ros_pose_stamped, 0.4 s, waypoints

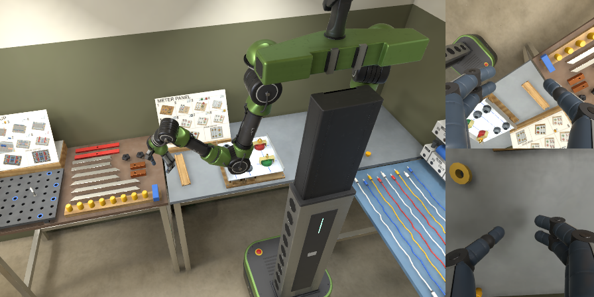R 498 -482 75, 1 1 -100, 2 100 1, 40, tips 0 -29 145, 12 28 147, -12 28 147. L 151 635 379, 0 0 -100, 67 74 0, 64, tips 0 41 145, 12 -40 146, -12 -40 146. Base. Camera -908 614 1423, 71 -17 -68, -25 -97 -2
right_pose: {position: {x: 0.4984, y: -0.4823, z: 0.0753}, orientation: {x: 0.008, y: 1.000, z: 0.003, w: 0.003}}
right_gripper: {position: 0.0399}
right_thumb: {thumb_x: 0.0000, thumb_y: -0.0292, thumb_z: 0.1455}
right_index: {index_x: 0.0115, index_y: 0.0281, index_z: 0.1469}
right_middle: {middle_x: -0.0115, middle_y: 0.0276, middle_z: 0.1467}
left_pose: {position: {x: 0.1513, y: 0.6346, z: 0.3793}, orientation: {x: -0.360, y: -0.933, z: 0.001, w: 0.001}}
left_gripper: {position: 0.0637}
left_thumb: {thumb_x: 0.0000, thumb_y: 0.0410, thumb_z: 0.1452}
left_index: {index_x: 0.0115, index_y: -0.0399, index_z: 0.1465}
left_middle: {middle_x: -0.0115, middle_y: -0.0399, middle_z: 0.1464}
base: {forward: 0.0000, left: 0.0000, turn_left: 0.000}

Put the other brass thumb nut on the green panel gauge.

right_pose: {position: {x: 0.4999, y: -0.4799, z: 0.0752}, orientation: {x: 0.008, y: 1.000, z: 0.002, w: 0.002}}
right_gripper: {position: 0.0402}
right_thumb: {thumb_x: 0.0000, thumb_y: -0.0297, thumb_z: 0.1450}
right_index: {index_x: 0.0115, index_y: 0.0282, index_z: 0.1469}
right_middle: {middle_x: -0.0115, middle_y: 0.0279, middle_z: 0.1462}
left_pose: {position: {x: 0.1533, y: 0.6373, z: 0.3776}, orientation: {x: -0.360, y: -0.933, z: 0.002, w: 0.001}}
left_gripper: {position: 0.0640}
left_thumb: {thumb_x: 0.0000, thumb_y: 0.0412, thumb_z: 0.1452}
left_index: {index_x: 0.0115, index_y: -0.0397, index_z: 0.1465}
left_middle: {middle_x: -0.0115, middle_y: -0.0397, middle_z: 0.1464}
base: {forward: -0.0115, left: -0.0127, turn_left: 0.000}
